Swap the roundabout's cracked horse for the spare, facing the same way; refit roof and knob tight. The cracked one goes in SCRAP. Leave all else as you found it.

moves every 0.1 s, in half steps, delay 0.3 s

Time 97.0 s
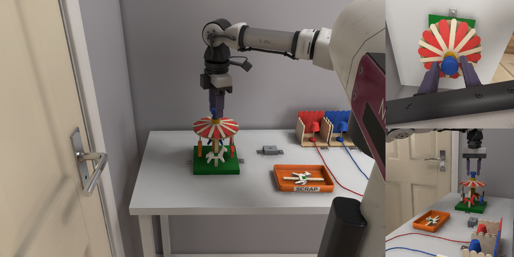C529 R513604460499600501541501409038e590553410

R500500500500388500500
R500500500500388500500
R500500500500388500500
R500500500502388500500
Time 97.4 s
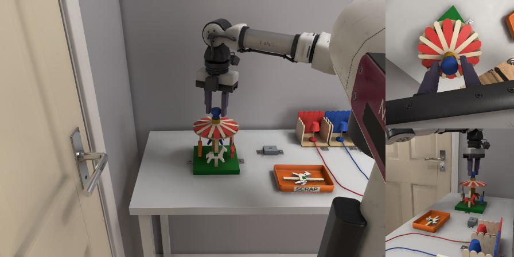C529 R513604460499600500593501464038e590556411

R500500500500388500500
R500500500500388500500
R500500500500388500500
R500500500500388500500
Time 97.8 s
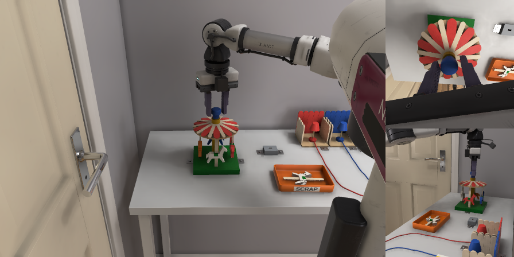C529 R513604460499600500592501540038e590558412

R500500500500388500500
R500500500500388500500
R500500500500388500500
R500500500500388500500
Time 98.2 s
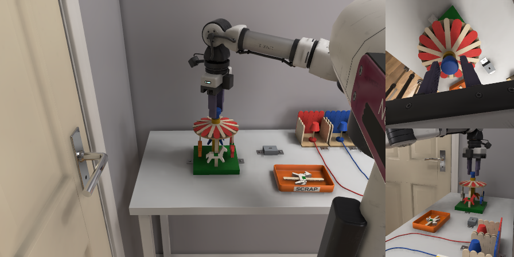C529 R513604460499600500538500593038e590560412

R500500500500388500500
R500500500500386500500
R500500500500386500500
R500500500500388500500
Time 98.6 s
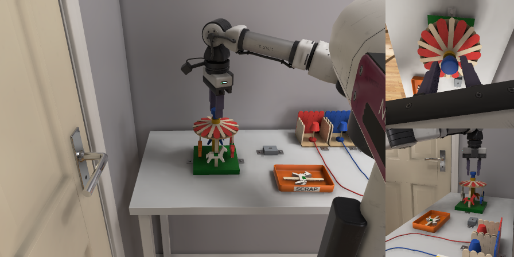C529 R513604460499600501462499593038e590562413

R500500500500388500500
R500500500500388500500
R500500500500388500494
R500500500500388500500
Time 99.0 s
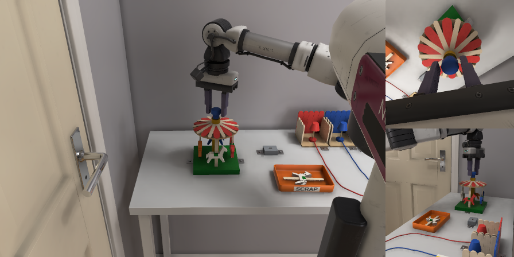C529 R513604460499600501408499539038e590563413

R500500500500396500500
R500500500500432500500
R500500500500470500500
hold
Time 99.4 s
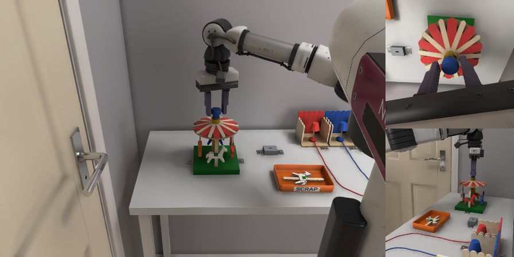C529 R513604460499600501407499463037e590564413

R500500500500500500486
hold
R500500500500508500500
R500500500500544500500
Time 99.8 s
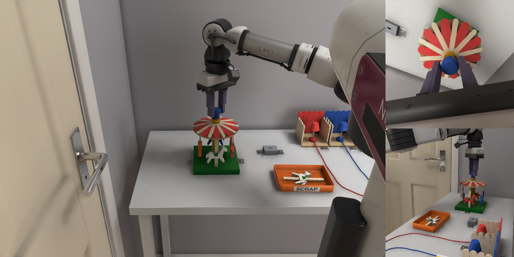C529 R513604460499600501423499436032e590565413

R500500500500584500500
R500500500500608500500e500498500
R500500500500612500500
R500500500500612500500
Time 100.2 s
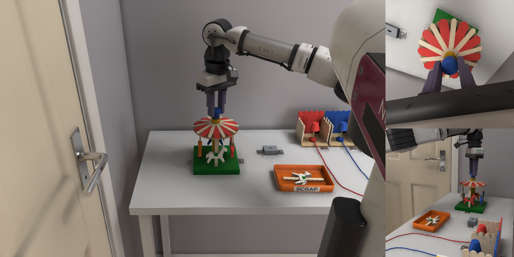C529 R513604460499600501417499445028e590564413

R500500500500612500500
R500500500500612500500
R500500500500612500500
R500500500500612500500
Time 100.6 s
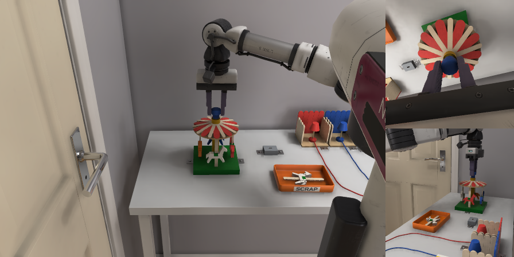C529 R513604460499600501401499517028e590564413

R502500500500612500500
R502500500498612500500
R502500500498612500500
R502500500500612500500e500498500
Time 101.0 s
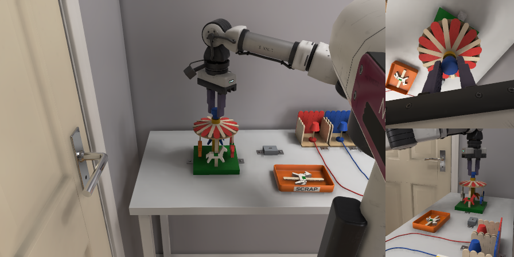C529 R513604460499600501442499581028e590562413

R502500500500614500500
R502500500498614500500
R502500500498612500500
R502500500498612500500
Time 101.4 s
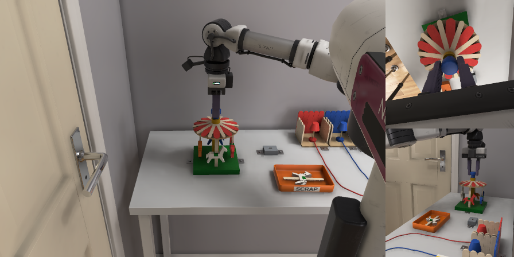C529 R513604460499600501515499599028e590561412

R502500500498612500500
R502500500498612500500
R502500500498612500500
R500500500500612500500
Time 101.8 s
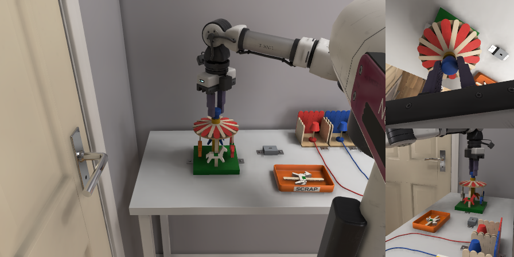C529 R513604460499600501580500560028e590559412

R500500500500614500500
R502500500500614500500
R502500500500612500500
R502502500500612500500
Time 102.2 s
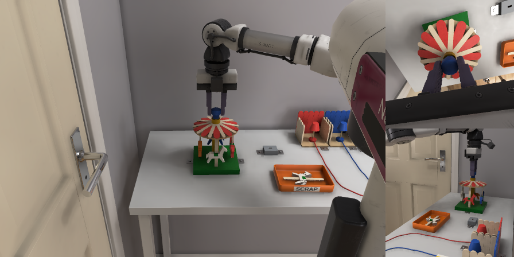C529 R513604460499600501599501486028e590557411

R500502500500612500500
R500502500500612500500
R500502500500604500500
R502502500500570500500
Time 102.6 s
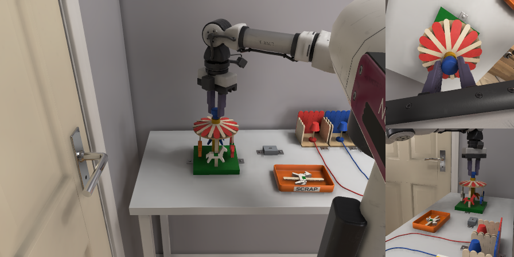C529 R513604460499600501561501421028e590554411

hold
hold
hold
R500502500500500500510
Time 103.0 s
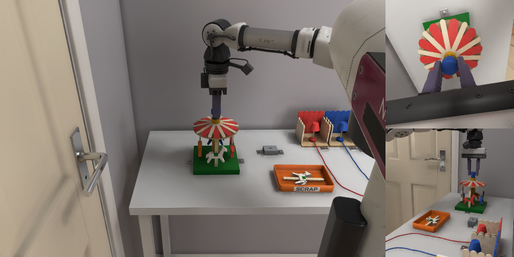C529 R513604460499600501498501400028e590551410

hold
hold
hold
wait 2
R500498500500476500500
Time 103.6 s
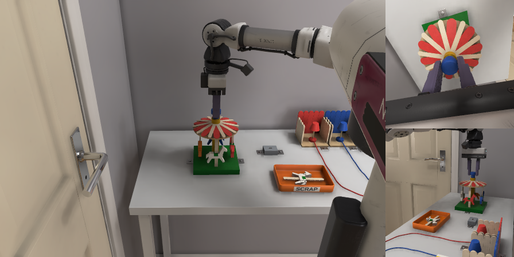C529 R513605460499600501495501400033e590551410

R500498500500436500500
R500500500500402500500
R500500500500390500500
R500500500500388500500
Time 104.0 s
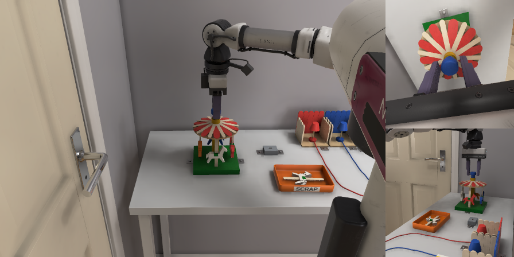C529 R513605460499600501506501400038e590551410

R500500500500388500500
R500502500500388500500
R500500500500388500500
R500500500502388500500
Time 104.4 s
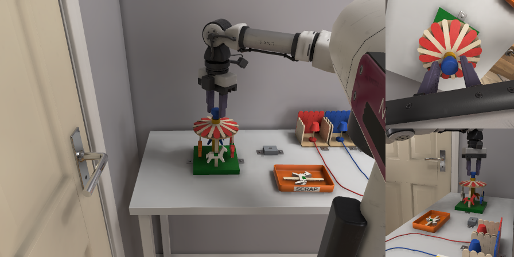C529 R513605460499600501573501431038e590554411

R498500500500388500500
R500500500500388500500
R500500500500386500500
R500500500500388500500
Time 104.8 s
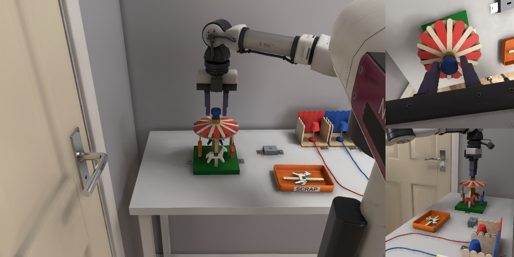C529 R513605460499600501600501502038e590557411

R500500500500388500500
R500500500500388500500
R500500500500388500500
R500500500500388500500
